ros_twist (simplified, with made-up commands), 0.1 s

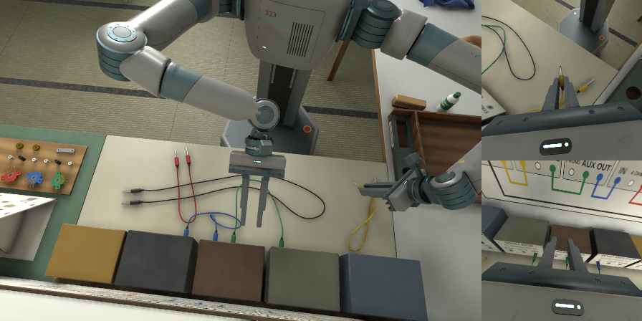R 705 59 215, 81 16 -57, 19 -98 0, 28. L 477 367 75, -18 -42 -89, -84 54 -8, 13. Camera 865 76 925, -39 -12 -91, -30 95 1

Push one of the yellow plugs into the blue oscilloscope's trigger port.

right_twist: {linear: {x: 0.000, y: 0.000, z: 0.000}, angular: {x: 0.00, y: 0.00, z: 0.00}}
right_gripper: {position: 0.028}
left_twist: {linear: {x: 0.052, y: -0.017, z: 0.001}, angular: {x: 0.14, y: -0.15, z: 1.23}}
left_gripper: {position: 0.000}
